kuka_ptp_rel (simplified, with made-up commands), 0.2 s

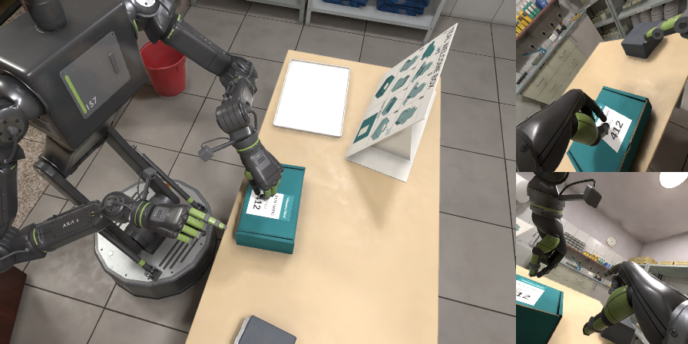R joints 1 37 -35 128 -49 -36 80, 470 -122 956, 80 25 -54, 56 3 83, 70, tips 15 -11 123, 15 104 124, 6 43 74, -10 40 66, -21 40 59. L joints 49 18 -51 105 28 -91 42, 510 33 926, -1 0 -100, -97 26 1, 0, tips 16 -39 122, 17 -55 123, 7 -44 71, -10 -40 63, -21 -39 57. Torso joints 429. Base. Camera 748 -392 1759, -28 48 -83, 86 50 0

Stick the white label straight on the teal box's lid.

R: PTP_REL {A1 0.47, A2 1.70, A3 0.92, A4 0.86, A5 2.17, A6 -0.16, A7 -0.21}
R: GRIP(71.6)
L: PTP_REL {A1 -1.81, A2 5.48, A3 2.72, A4 8.30, A5 2.82, A6 0.63, A7 -2.04}
L: GRIP(41.5)
L: SET_thumb({thumb_x -0.2, thumb_y 29.8, thumb_z 0.4})
L: SET_index({index_x -0.5, index_y -29.5, index_z 0.5})
L: SET_middle({middle_x 0.0, middle_y 0.0, middle_z 0.1})
